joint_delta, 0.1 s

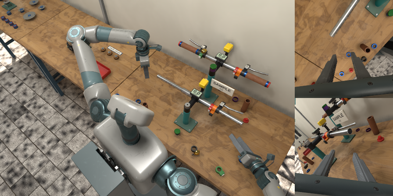R joints 84 83 -113 125 3 17 -73, 499 -244 138, 44 85 -28, 55 -50 -67, 55. L joints 132 66 -115 129 -69 91 22, 429 344 258, 0 0 -100, -61 -79 0, 44. Torso joints 714. Base. Camera -110 -372 1279, 34 47 -82, 73 -68 -9

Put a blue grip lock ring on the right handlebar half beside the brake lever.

R610524420495248524657500 B500500500
